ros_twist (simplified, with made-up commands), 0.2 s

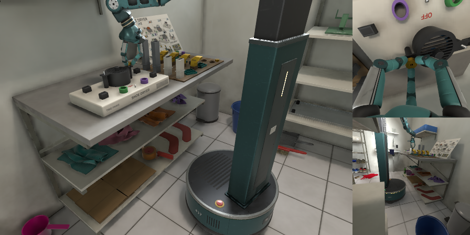R 386 366 930, 11 18 -98, 46 86 21, 21, tips 0 -18 152, 16 9 152, -17 10 152. Base. Camera -515 821 1199, 67 -54 -50, -64 -77 -2

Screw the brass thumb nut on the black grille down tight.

twist: {linear: {x: 0.000, y: 0.001, z: 0.004}, angular: {x: 0.02, y: 0.01, z: -2.21}}
gripper: {position: 0.006}
thumb: {thumb_x: 0.000, thumb_y: 0.000, thumb_z: 0.000}
index: {index_x: 0.000, index_y: 0.000, index_z: 0.000}
middle: {middle_x: 0.000, middle_y: 0.000, middle_z: 0.000}
cmd_vel: {linear: {x: 0.000, y: 0.000}, angular: {z: 0.00}}
